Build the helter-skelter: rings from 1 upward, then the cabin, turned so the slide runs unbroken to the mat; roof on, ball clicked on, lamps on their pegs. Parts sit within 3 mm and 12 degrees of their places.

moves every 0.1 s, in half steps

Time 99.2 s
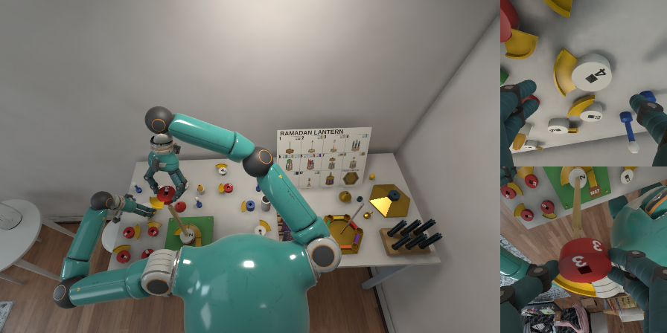C555 R430674348488591459596500472049t500467645i512533646m488533647e501658363 L376762380522590537415499553101t500560645i512442647m488442647e353725287

hold
hold
hold
R498502501500492500500
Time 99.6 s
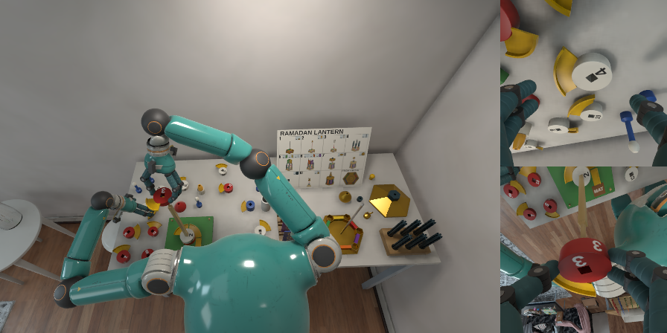C555 R429674348487591460596500471049t500467645i512533646m488533647e500658362 L376761381522590537415499553101t500560645i512442647m488442647e353725287

R498506501498484500500
R498512500498484500500
R500518502500488500500
R501528502
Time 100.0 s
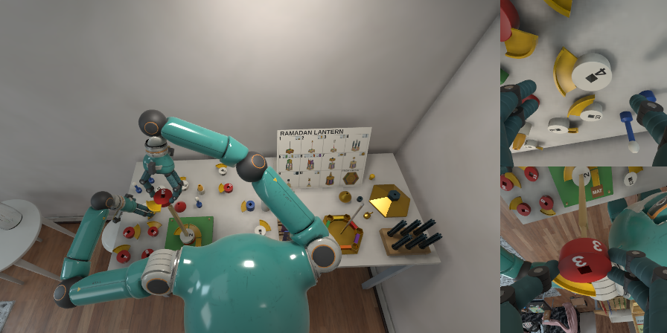C555 R428676348492590458598500481049t500467645i512533646m488533647e498659361 L376761381522590537415499553101t500560645i512442647m488442647e353725287

R500540500
R500548500
R500552500
R500552500e512526526
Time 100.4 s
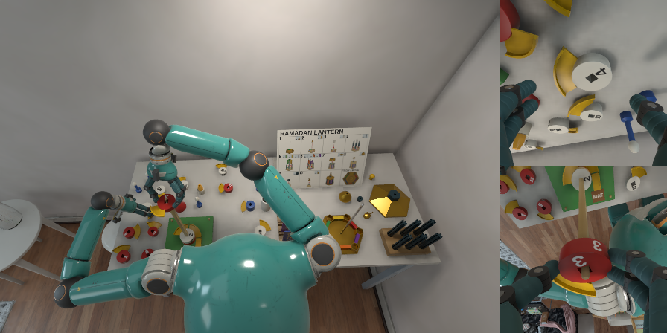C555 R428686348492591458598500482049t500467645i512533646m488533647e500666367 L376761381522590537415499553101t500560645i512442647m488442647e353725287

R500552500
R502558500
R498568500
R498580500
